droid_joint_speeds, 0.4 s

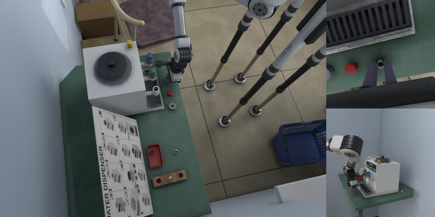R joints 51 93 -122 128 -122 64 -87, 620 42 17, 20 -3 -98, -10 -99 1, 17. Torso joints 684. Base. Camera 868 558 1121, -15 -32 -94, -95 30 5

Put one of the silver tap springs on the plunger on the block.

[-0.29, 0.06, 0.23, -0.08, 0.26, 0.13, 0.03, 0.92, 0.000, 0.000, 0.000, 0.000]
